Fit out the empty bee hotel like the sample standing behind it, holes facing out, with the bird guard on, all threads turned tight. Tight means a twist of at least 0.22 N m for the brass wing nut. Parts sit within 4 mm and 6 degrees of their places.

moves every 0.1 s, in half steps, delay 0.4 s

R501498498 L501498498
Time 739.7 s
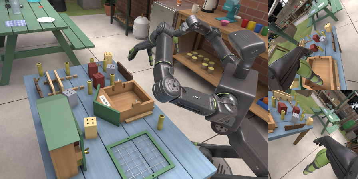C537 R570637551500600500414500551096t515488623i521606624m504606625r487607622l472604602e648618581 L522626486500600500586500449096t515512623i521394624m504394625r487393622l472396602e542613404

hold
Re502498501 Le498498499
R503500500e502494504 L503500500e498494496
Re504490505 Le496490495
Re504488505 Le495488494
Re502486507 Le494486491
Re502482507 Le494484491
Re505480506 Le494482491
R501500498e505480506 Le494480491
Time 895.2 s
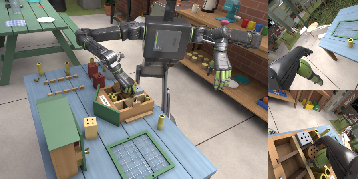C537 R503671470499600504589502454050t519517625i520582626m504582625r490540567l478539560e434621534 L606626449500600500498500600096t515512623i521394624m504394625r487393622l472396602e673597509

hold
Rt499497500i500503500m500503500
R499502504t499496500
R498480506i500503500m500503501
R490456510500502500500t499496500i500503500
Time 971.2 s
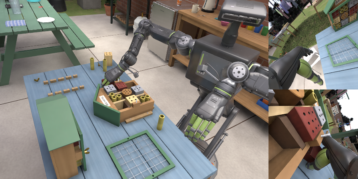C537 R477687507476593529424501435068t515505625i524588625m506588625r490540566l478539560e530613576 L567626371500600500573500569096t515512623i521394624m504394625r487393622l472396602e656596362

hold
Rt501506499
Rt501509499i500497500m499497500
Rt501509499i500496501m499496501
R503498500i500494501m499494500
Ri501492501m500493500
Ri501491500m501492499
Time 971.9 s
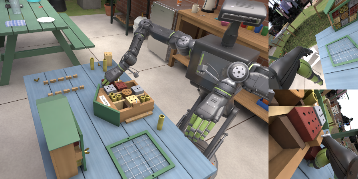C537 R477687507476593529424501435053t516515625i521583625m504583625r490540566l478539560e530613576 L567626371500600500573500569096t515512623i521394624m504394625r487393622l472396602e656596362

Ri501493499m502493498
hold
hold
hold
hold
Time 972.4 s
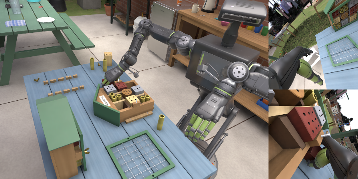C537 R477687507476593529424500435052t517515625i521582626m503582626r490540566l478539560e530613576 L567626371500600500573500569096t515512623i521394624m504394625r487393622l472396602e656596362

R502478501
R502458501
R502448501
R504452498
R502466497
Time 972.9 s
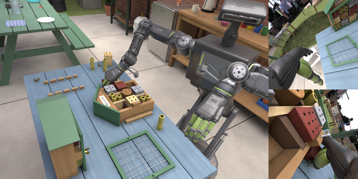C537 R477687507476593529424501435052t517514625i522581626m505581625r490540566l478539560e530613576 L567626371500600500573500569096t515512623i521394624m504394625r487393622l472396602e656596362

R502480501502500501500
hold
R503494500
hold
hold
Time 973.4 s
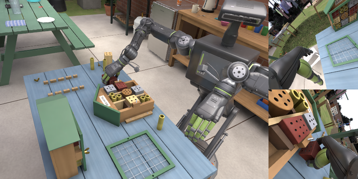C537 R477677507476593529424501435052t518514625i522581626m505580625r490540566l478539560e532610577 L567626371500600500573500569096t515512623i521394624m504394625r487393622l472396602e657596362

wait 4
Re500490497
hold
Re500482497
hold
Re498484496
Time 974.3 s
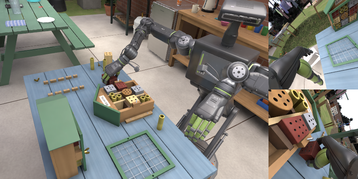C537 R477677507476592529424501435052t518514625i522581626m505580625r490540566l478539560e532610578 L567626371500600500573500569096t515512623i521394624m504394625r487393622l472396602e656596362

Re498480496
R503486502498502499500
R502466501495502496500
R499462504483510490500
R495476506466520479500
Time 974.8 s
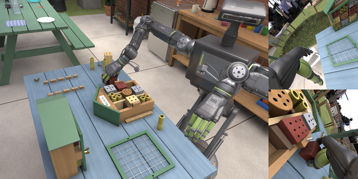C537 R477677507476592530424501435052t518514625i522581626m505580625r490540566l478539560e532607577 L567626371500600500573500569096t515512623i521394624m504394625r487393622l472396602e656596362

R492490511452528474500
R490494513447530475500
R492494511444528478500
R493496512445528480500
R493496512444526485500
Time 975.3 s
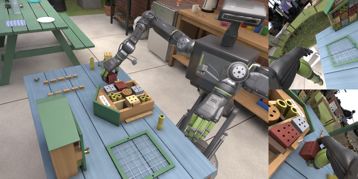C537 R477672507489598514418499443052t518514625i522581626m505580625r490540566l478539560e535599578 L567626371500600500573500569096t515512623i521394624m504394625r487393622l472396602e656596362

R497498510444526488500e512478501
R496498512446526492500e498470489
R496500512446524495500
R496502512446522499500
R500502507442522501500
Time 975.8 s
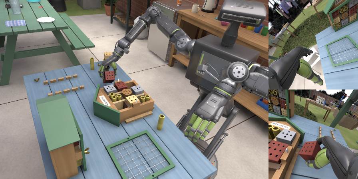C537 R475672508505593463405493469052t517514625i522581626m505580625r490540566l478539560e541593581 L567626371500600500573500569096t515512623i521394624m504394625r487393622l472396602e656596362

R498502509440524502500
R500504507442522506500
R501506506442522511500
R499510504442522514500
R499518504445520516500
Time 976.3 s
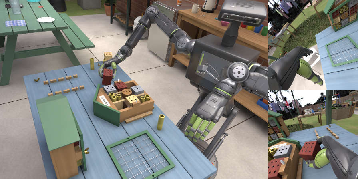C537 R473672510495562422401488496052t517514625i522581626m505580625r490540566l478539560e541592580 L567626371500600500573500569096t515512623i521394624m504394625r487393622l472396602e657596362

R499536502451518518500
R502550501460514517500
R503546500476508509500
R503498500500500500500
R500498500
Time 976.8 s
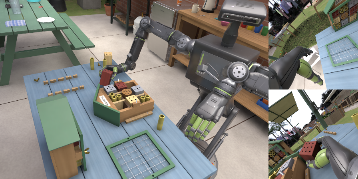C537 R472675511474513404404482524052t517514625i522581626m505580625r490540566l478539560e533609578 L567626371500600500573500569096t515512623i521394624m504394625r487393622l472396602e657596362

hold
hold
hold
R499498502
R499492502
R499484502
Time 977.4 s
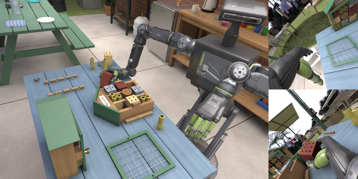C537 R472678511470503405406481529052t516514625i522581626m505580625r490540566l478539560e529619575 L568626371500600500573500569096t515512623i521394624m504394625r487393622l472396602e657596362

R503478500
R506482499
hold
R503494500
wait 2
R500492500504498498500
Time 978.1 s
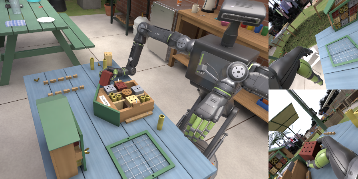C537 R471675511470503405406481529052t516514625i522581626m505580625r490540566l478539560e530617575 L567626371500600500573500569096t515512623i521394624m504394625r487393622l472396602e656596362

R500488500508498493500
R499482502510496493500
R499482502512496491500
R498482503512496491500
R498488503513496490500
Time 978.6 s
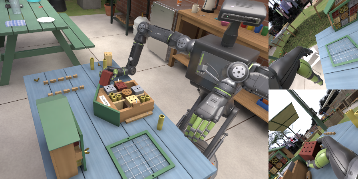C537 R471675511471504404406482528052t516514625i522581626m505580625r490540566l478539560e530616576 L567626371500600500573500569096t515512623i521394624m504394625r487393622l472396602e657596362

R496494502514494491500
R493498502514494491500
R494502505514494491500
R495506504517494490500
R495506504517494490500
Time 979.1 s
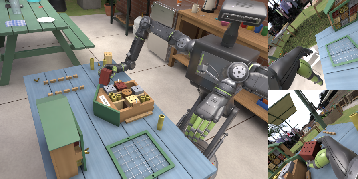C537 R470672512475517405404487523052t516514625i522581626m505580625r490540566l478539560e534608578 L567626371500600500573500569096t515512623i521394624m504394625r487393622l472396602e657596362

R493504502514494491500
R494504501513494492500
R496504502512494494500
R499502502509496494500
hold
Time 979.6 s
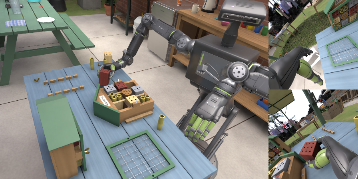C537 R469674513482531407402492517052t516514625i522581626m505580625r490540566l478539560e536603579 L567626371500600500573500569096t515512623i521394624m504394625r487393622l472396602e657596362

R503496500503500500500
hold
hold
hold
R503498500
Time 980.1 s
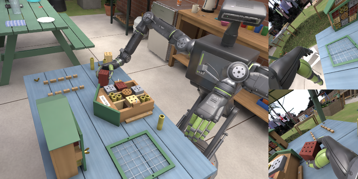C537 R467677513488541410401497512052t516514625i522581626m505580625r490540566l478539560e536602579 L567626371500600500573500569096t515512623i521394624m504394625r487393622l472396602e657596362

R503502500
R502506501
R502506501
R503504500
R503504500
R501506498
